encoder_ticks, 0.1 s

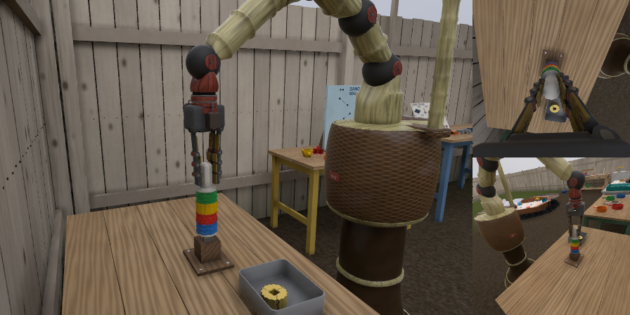R joints -14 44 15 71 0 50 -94, 729 180 236, 0 0 -100, -95 -32 0, 30. Torso joints 320. Camera 937 979 474, -33 -92 -22, -94 34 0
1884,2553,2214,2852,2049,2618,976,30,320

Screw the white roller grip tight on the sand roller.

1884,2554,2214,2851,2048,2619,988,19,320
